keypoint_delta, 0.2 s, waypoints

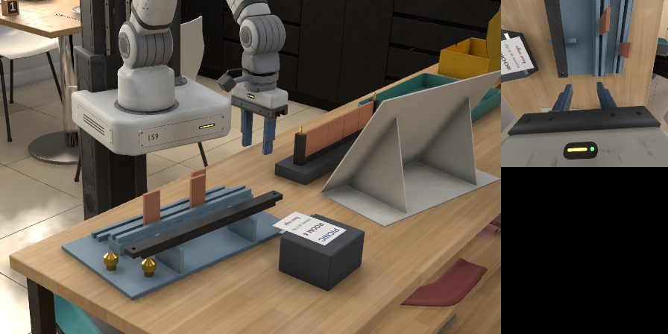R 36 566 1409, 0 100 0, -72 0 69, 46. Base. Camera 732, 2 40 92, 100 -4 0

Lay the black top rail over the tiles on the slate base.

R472500452499500497500500498 B500500500
